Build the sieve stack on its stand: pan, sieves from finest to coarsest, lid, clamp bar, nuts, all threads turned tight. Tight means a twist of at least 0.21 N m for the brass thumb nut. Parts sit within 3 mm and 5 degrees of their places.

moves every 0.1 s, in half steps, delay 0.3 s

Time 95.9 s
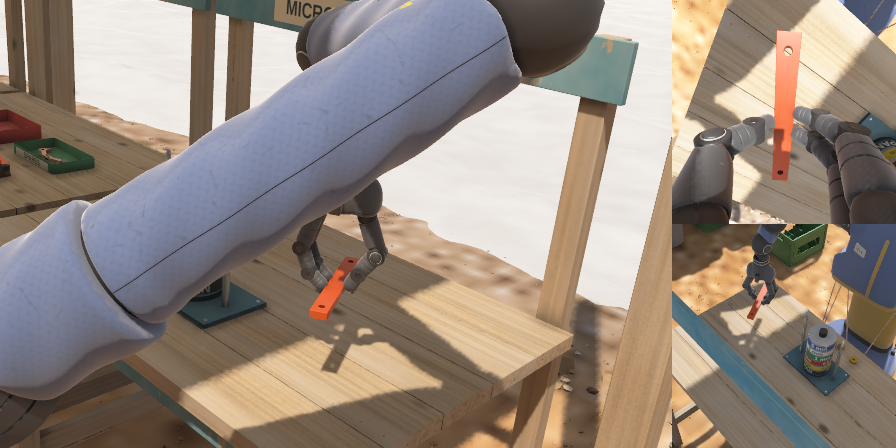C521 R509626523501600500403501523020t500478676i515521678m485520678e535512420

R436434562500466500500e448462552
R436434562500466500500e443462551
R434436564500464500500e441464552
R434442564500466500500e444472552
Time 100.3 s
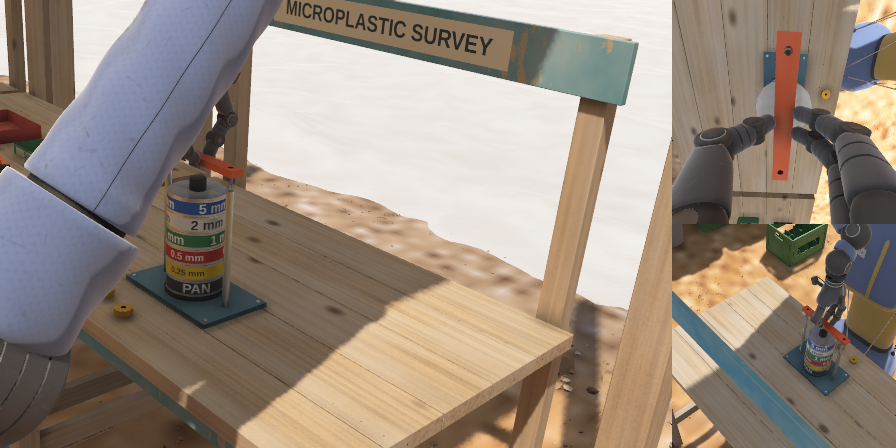C521 R450598575500600500429500430020t500478676i515520678m485520678e486491469

R497508499
R497508499
R497508499
R497508499
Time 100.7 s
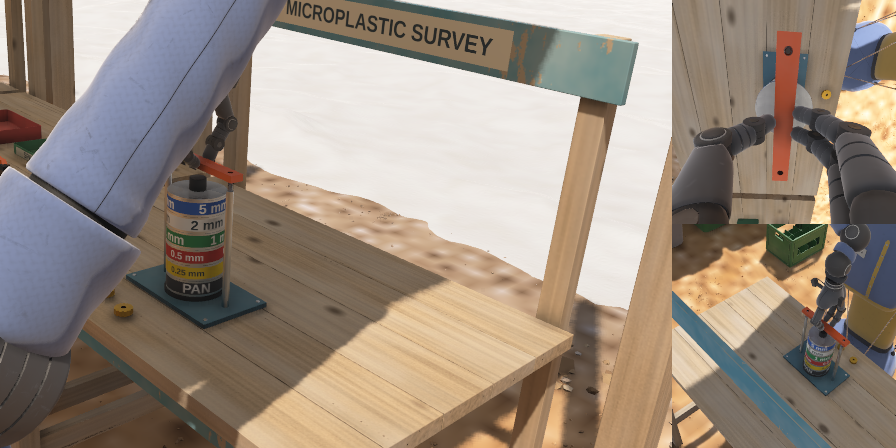C521 R450600575500600500429500430020t500478676i515520678m485520678e487492470

R497510499
R496510501
R496508501
R497508499
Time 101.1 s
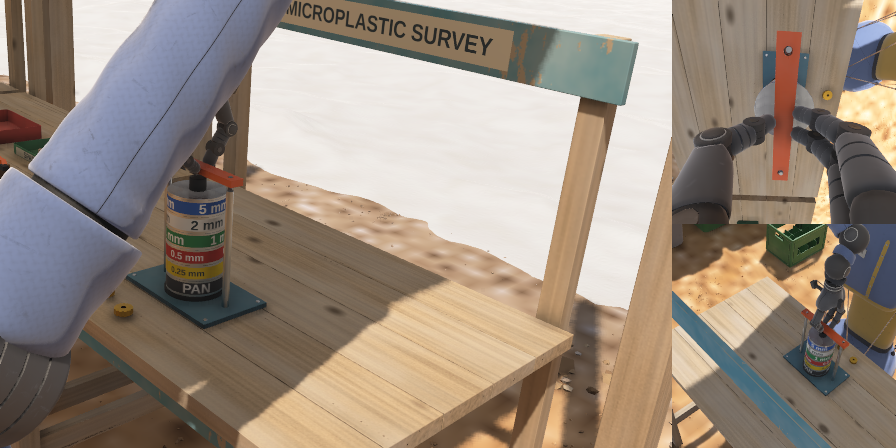C521 R450602575500600500429500430020t500478676i515520678m485520678e488493471

R497506499
hold
hold
Rt500511496i500491497m500491497
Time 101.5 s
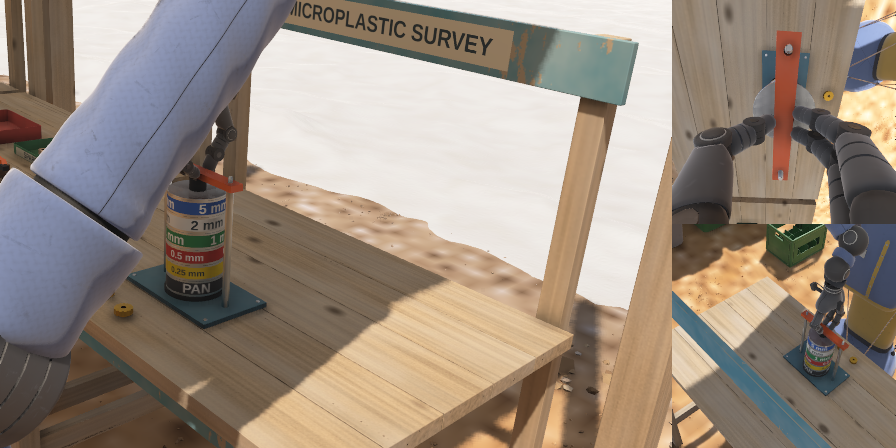C521 R450604575500600500429500430020t500478676i515520677m485521678e488494472

Rt500504499i500497499m500497499
Rt500499500i500501500m500501500
Rt500498500i500502500m500502500
Rt500497500i500503500m500503500
Rt500496500i500504500m500504500
Rt500494500i500506500m500507500
hold
Ri500504500m500504500
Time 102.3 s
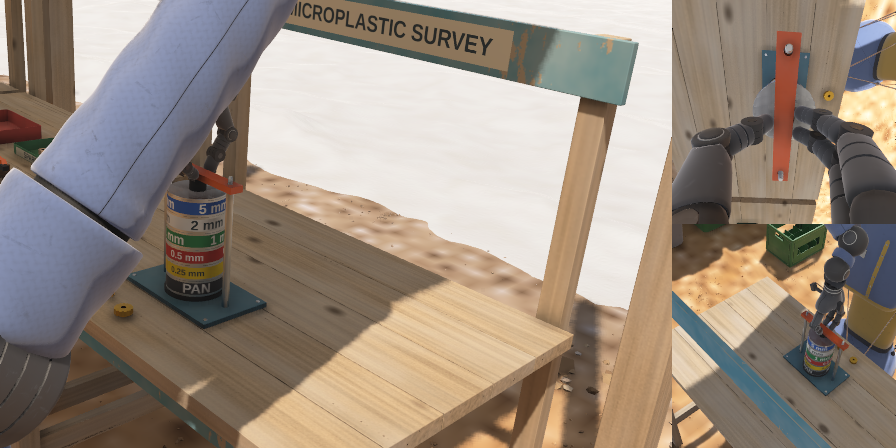C521 R450605575500600500429500430027t500474676i515524678m485524678e489494472

Ri500503500m500502500
R497492499t500499500
R496486501500498500500
R492480498500496500500
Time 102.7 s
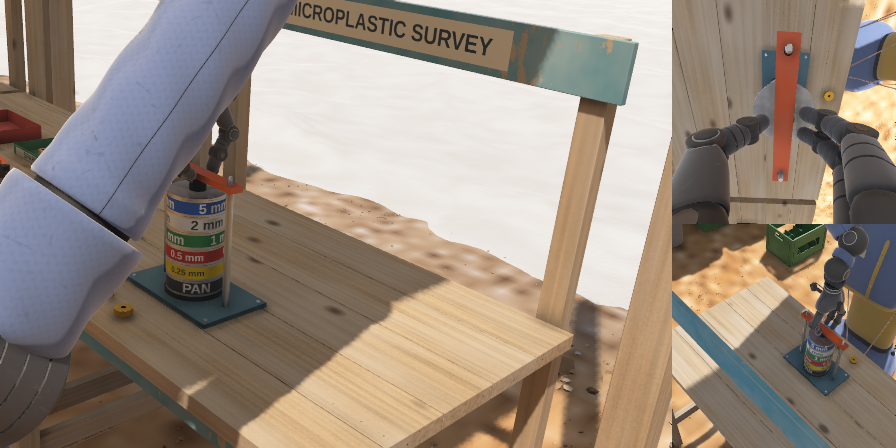C521 R450605575500600500429500430037t500469676i515529678m485529678e489494472

R488476496500492500500
R479474495500484500500
R474474493499476498500
R466478492501470497500
